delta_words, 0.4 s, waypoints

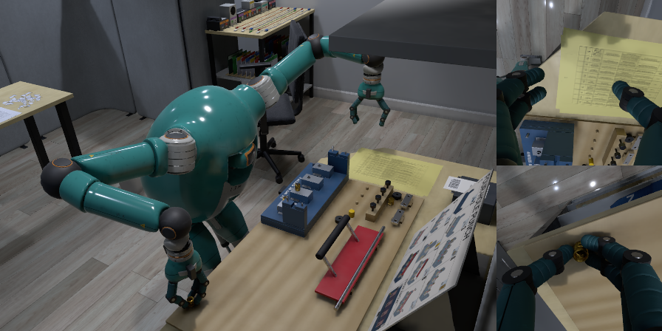R -204 822 747, -1 100 -1, 77 1 63, 9, tips 0 -15 146, 12 10 147, -12 13 147. L 383 708 1430, 0 100 -1, 88 0 -48, 75, tips 0 46 145, 12 -46 146, -12 -46 146. Base. Camera 852, -4 52 86, 100 7 0

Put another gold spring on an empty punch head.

R up 4 close 9t500509496i500494497m500494497 L right 0 open 1t500500500i500500500m500500500
